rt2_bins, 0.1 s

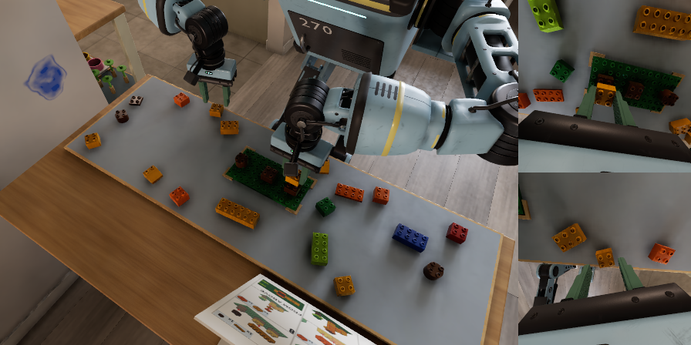R 380 -201 58, -1 -1 -100, 32 -95 1, 48. L 490 100 69, 0 0 -100, 1 -100 0, 30. Base. Camera 877 240 660, -49 -29 -82, -53 85 1

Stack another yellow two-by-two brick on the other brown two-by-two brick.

0 130 128 125 128 128 128 143 129 127 125 134 122 128 255 128 128 128
